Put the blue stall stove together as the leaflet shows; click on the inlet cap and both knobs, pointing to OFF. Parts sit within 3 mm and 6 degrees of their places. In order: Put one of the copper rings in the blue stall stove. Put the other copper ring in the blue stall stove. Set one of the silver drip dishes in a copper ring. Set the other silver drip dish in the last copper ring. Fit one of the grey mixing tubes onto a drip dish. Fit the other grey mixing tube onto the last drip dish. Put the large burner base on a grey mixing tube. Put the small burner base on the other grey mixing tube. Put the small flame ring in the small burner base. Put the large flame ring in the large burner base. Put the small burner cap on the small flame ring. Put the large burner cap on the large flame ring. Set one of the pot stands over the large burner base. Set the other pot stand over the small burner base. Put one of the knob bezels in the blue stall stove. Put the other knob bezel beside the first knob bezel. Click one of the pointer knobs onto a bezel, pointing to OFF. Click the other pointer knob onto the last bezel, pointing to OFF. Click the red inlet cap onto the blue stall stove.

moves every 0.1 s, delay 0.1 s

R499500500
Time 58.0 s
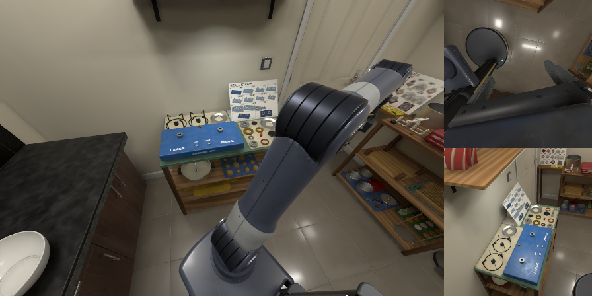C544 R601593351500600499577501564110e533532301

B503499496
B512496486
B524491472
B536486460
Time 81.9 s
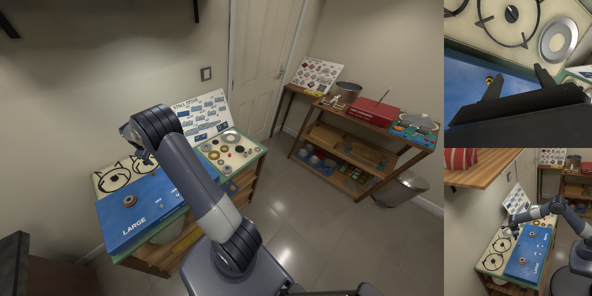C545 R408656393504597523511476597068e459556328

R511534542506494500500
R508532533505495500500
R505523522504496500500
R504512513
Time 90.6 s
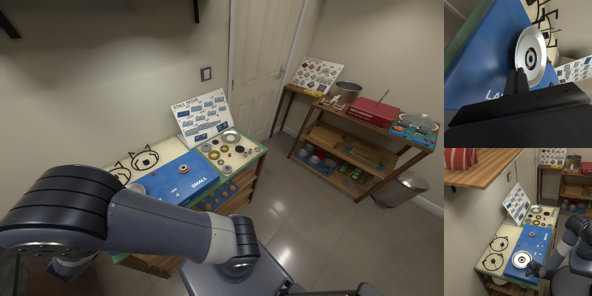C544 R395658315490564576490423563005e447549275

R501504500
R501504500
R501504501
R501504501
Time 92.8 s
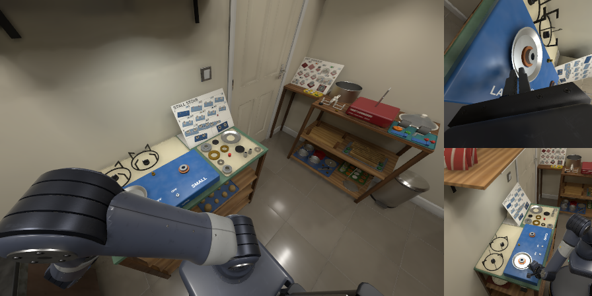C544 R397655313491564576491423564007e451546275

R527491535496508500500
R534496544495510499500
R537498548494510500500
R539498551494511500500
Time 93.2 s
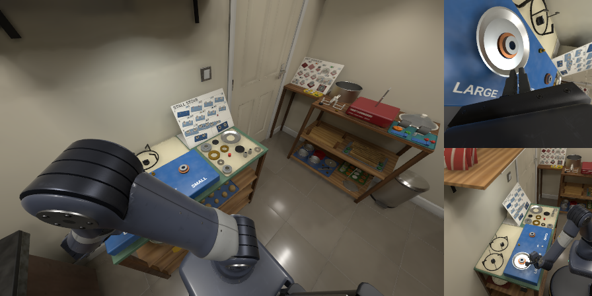C544 R409652329500569572499428569007e458540286

R539499550495511500500
R539499549495511501500
R539498550494511501500
R540498551494511501500
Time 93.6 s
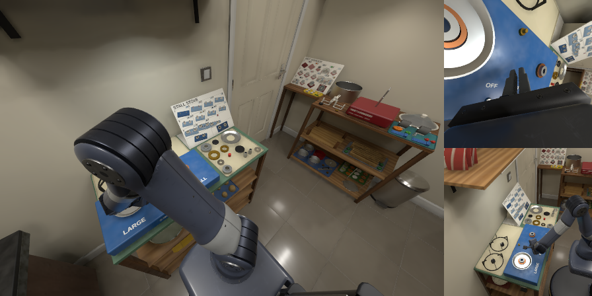C544 R426652351511576564511435575007e466537298

R539498551495511501500
R538498550495511501500
R538499550495511502500
R538500549495511502500
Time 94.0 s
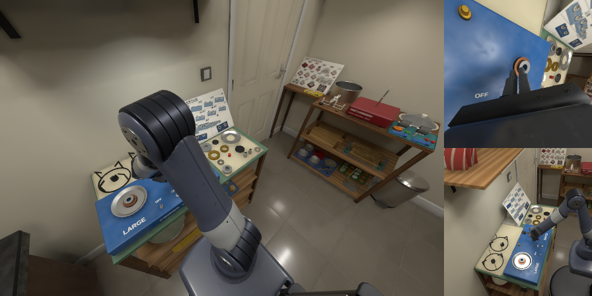C544 R442651373519581555525442577007e474537309

R538503550495511502500
R537505548495511502500
R537508548495511502500
R537510549496511503500
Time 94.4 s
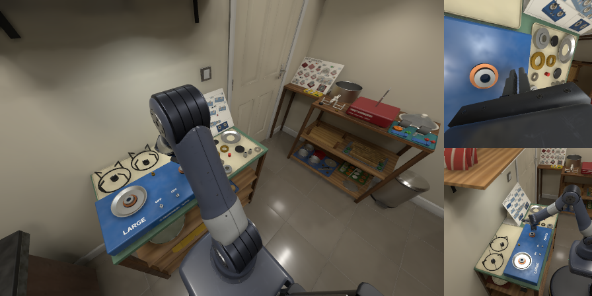C544 R459653394525586544540450576007e479541323

R536512549496511503500
R536513548496511503500
R535515547496510503500
R535515547496510504500
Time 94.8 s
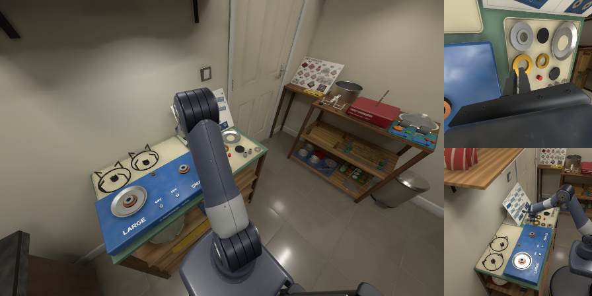C545 R474659416527590533555457572007e484551339

R536515548497511504500
R535515547497510504500
R533515545497510504500
R530513540497509503500
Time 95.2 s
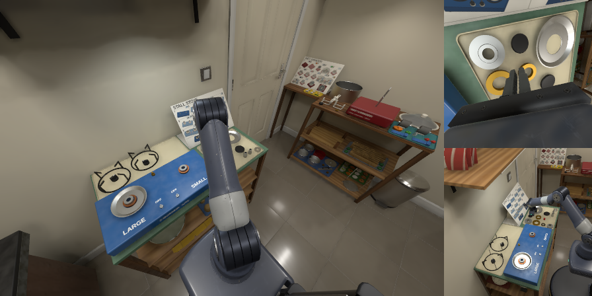C545 R490666437526594523568465564007e491567355

R521509528498506502500
R512505516500504501500
R505501506
hold
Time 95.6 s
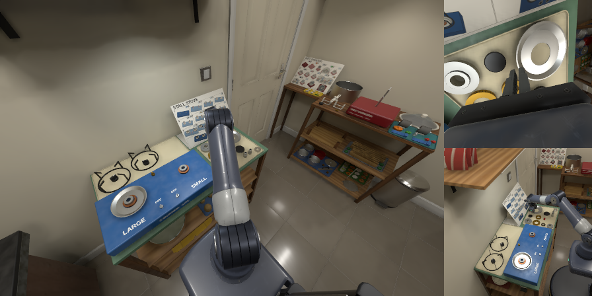C545 R498670447525595518575469559007e495577361

hold
hold
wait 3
R500499498
hold
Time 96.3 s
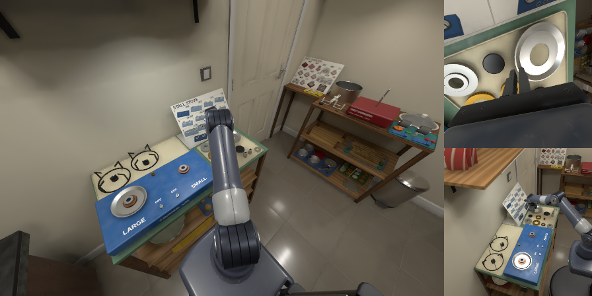C545 R498670448525595519575469559007e494576361

hold
R500499499
R500499499500500501508
hold
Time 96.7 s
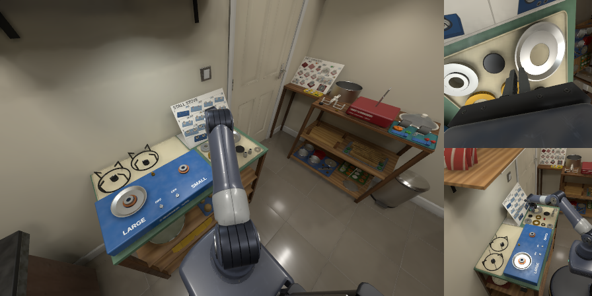C545 R497670447525595519575469559013e495576361

R501499499500500500500
R502507501
R504517503
R506522504
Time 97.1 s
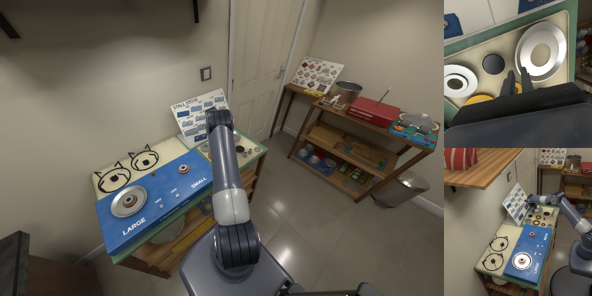C545 R498674448525595519575469559015e495579363

R506520503
R504512502
hold
hold
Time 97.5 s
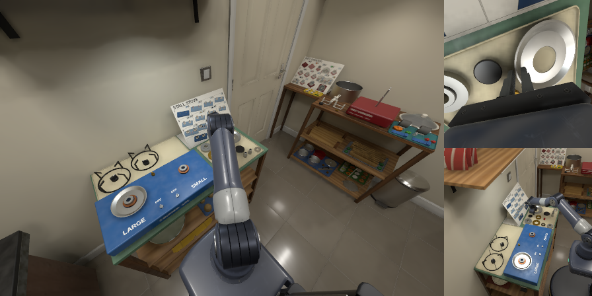C545 R500679449525595519575469559015e495583365

R500499499500500500485
hold
hold
hold
hold
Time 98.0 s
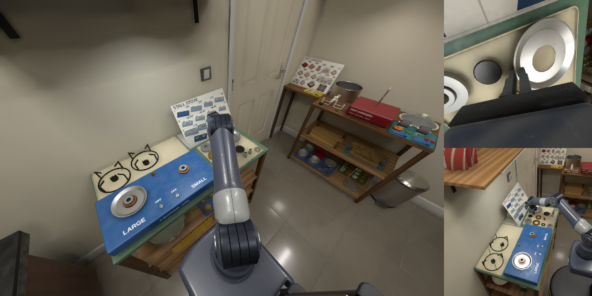C545 R500679450525595519575469558008e495583365

R500496499502499498500
R501491499505499494500
R500486499506500492500
R500484499507500490500
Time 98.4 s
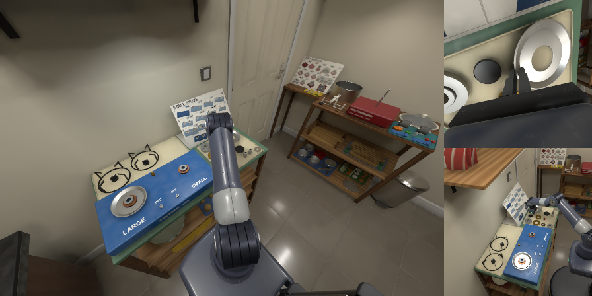C545 R500677450531592524572461557007e493579363

R501483500508500490500
R502483500509500490500
R500483499509501489500
R499482497508501489500
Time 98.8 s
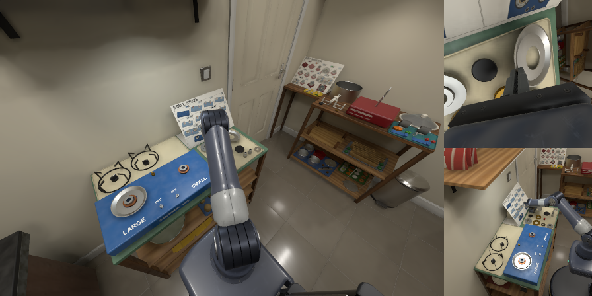C545 R500670450545582535565443551004e489575359

R491484489506503491500
R481487479504506495500
R469489468503508497500
R463488461502510498500
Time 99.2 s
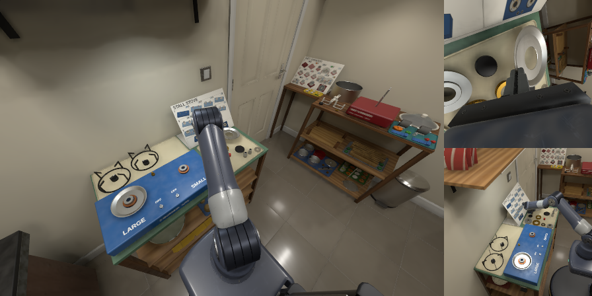C545 R494664444556574538561433542004e481570354

R459488457501512498500
R458488455500513498500
R458489455500512498500
R459489456500512498500
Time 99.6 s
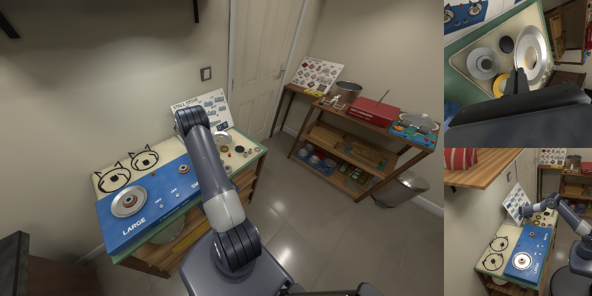C545 R476659425564571529565430530004e470566347

R459489456500512498500
R458489456500512498500
R458488456500512498500
R458489456500512498500
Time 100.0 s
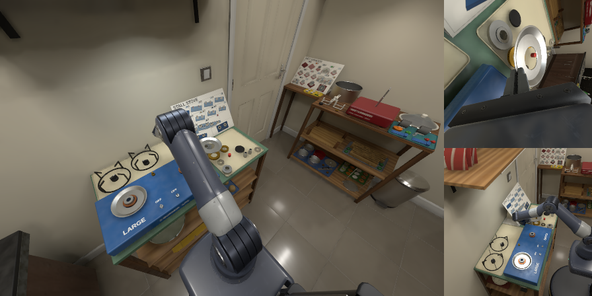C545 R458654407571569518566427517004e459566340

R457491456500512498500
R457493455500512498500
R461500458500511498500
R465507463499510499500
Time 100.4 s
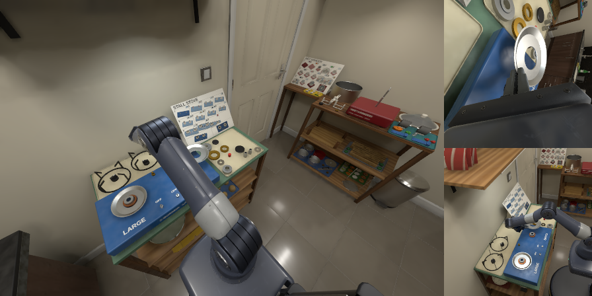C545 R439650388575566506566425505004e449571333

R473510471499508499500
R482509480499506499500
R491506490
hold
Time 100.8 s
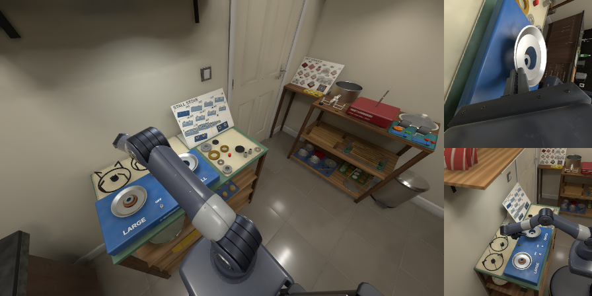C545 R429654377577564498564423498004e443577332

hold
hold
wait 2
R502500500
hold
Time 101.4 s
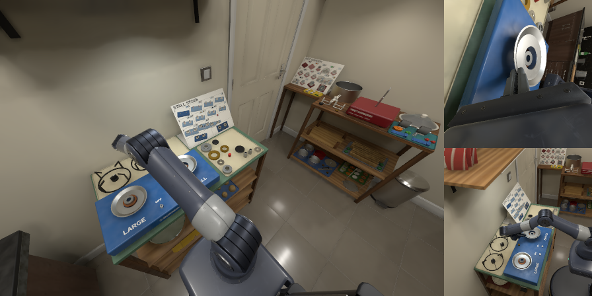C545 R429655377576565497565424498004e443577332

R502499500
hold
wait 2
R501501500501500499500
R501503499502500499500
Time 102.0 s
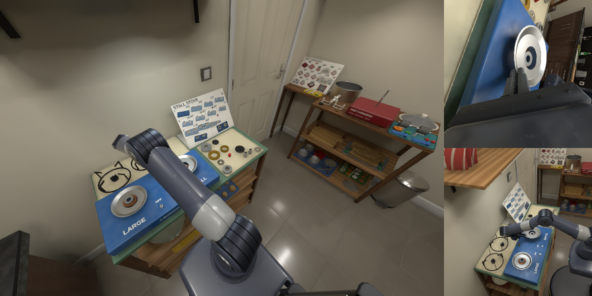C545 R429655377577564498564423498004e443577332

R501504499502500499500
R501503499
R501504499
R501504499
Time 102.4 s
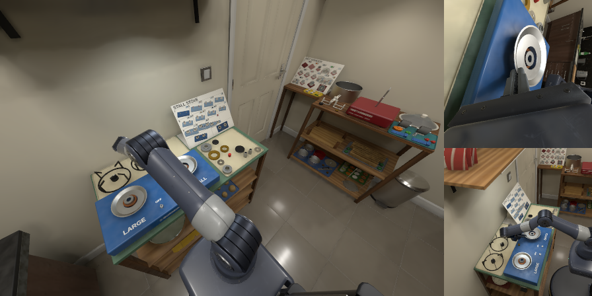C545 R429657377577564499564423496004e442578332

R501504500
R501504500
R501504500
R501504500
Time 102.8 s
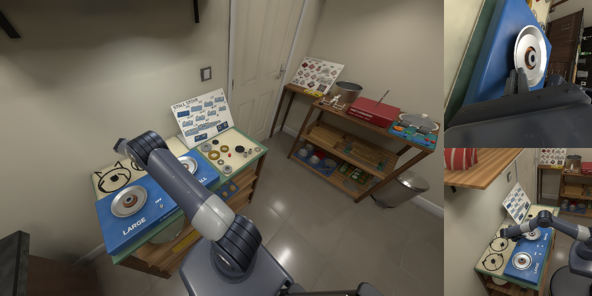C545 R429659377577564499564423497004e442580332

R501504500
R501504499
R501504499
R501504500
